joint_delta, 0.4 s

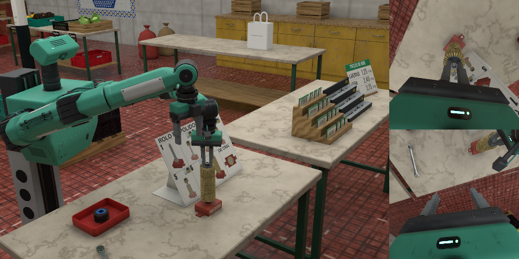R joints 115 15 -100 37 -73 106 -132, 768 -214 401, 0 1 -100, 42 91 1, 79. L joints 102 3 -102 49 -74 89 -32, 745 0 211, 0 0 -100, -97 -23 0, 16. Torso joints 582. Base. Camera 1284 -1365 919, -37 86 -36, 92 38 -3

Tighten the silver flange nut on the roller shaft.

R500501500502500500501500 L494506517508484507247484 B500500500
